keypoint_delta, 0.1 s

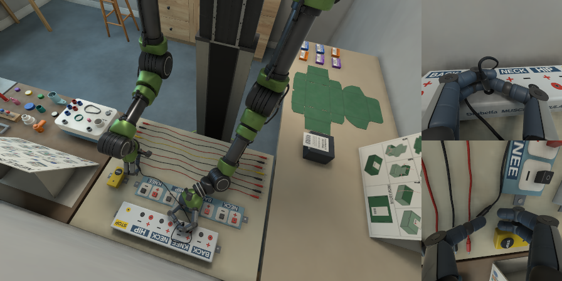R -271 786 332, -1 98 -21, -8 -21 -98, 17, tips 0 -17 129, 12 17 130, -12 16 131. L -71 752 85, -36 11 -93, -92 9 37, 0, tips 0 3 123, 12 -1 127, -12 -8 131. Base. Camera 810, 5 85 52, 100 -6 0

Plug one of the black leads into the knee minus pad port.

R500499500501502504500500495t500500500i500500500m500501500 L506497504495501502503500498t500510505i500489502m500496498 B500500500
